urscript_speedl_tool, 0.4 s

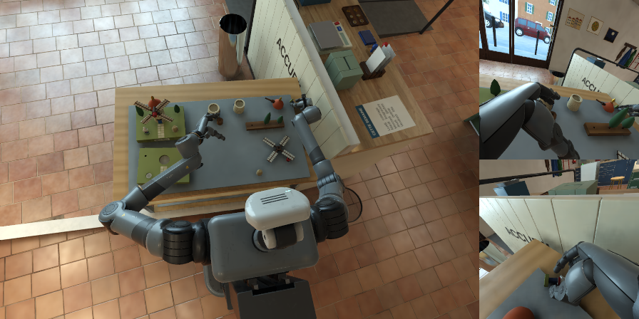R 415 1158 768, -52 72 46, 81 23 55, 13, tips 16 26 123, 25 67 125, 6 44 75, -13 40 66. L 6 1043 545, 75 62 23, 30 -1 -95, 96, tips 17 13 122, 29 -106 123, 6 -107 125, -18 -107 121. Base. Camera 1184, 9 93 35, 100 -10 0

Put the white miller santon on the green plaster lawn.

speedl(in_tool([-0.001, 0.000, 0.015, 0.00, 0.00, 0.00]), a=5) # right
rq_move(242) # right
set_thumb([0.002, 0.013, 0.000]) # right
set_index([0.001, -0.014, 0.000]) # right
set_middle([0.000, 0.000, 0.000]) # right
set_ring([0.000, 0.000, 0.000]) # right
speedl(in_tool([0.000, 0.000, 0.000, 0.00, 0.00, 0.00]), a=5) # left
rq_move(0) # left
set_thumb([0.000, 0.000, 0.000]) # left
set_index([0.000, 0.000, 0.000]) # left
set_middle([0.000, 0.000, 0.000]) # left
set_ring([0.000, 0.000, 0.000]) # left
set_base([0.000, 0.000, 0.000])
